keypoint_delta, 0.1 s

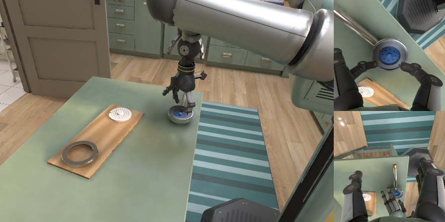R 110 388 1038, 1 100 0, 98 -1 -18, 126, tips 0 -75 145, 23 74 147, 0 74 147, -23 74 147. L 86 505 771, -1 100 -2, 45 -1 -89, 46, tips 0 32 129, 23 -101 131, 0 -32 130, -23 -101 130. Base. Camera 1364, 3 56 83, 100 -6 0

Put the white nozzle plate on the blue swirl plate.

R500500500i500500500 L501487500498500504502501496t500500500i500499499m500501500r500499500 B500500500
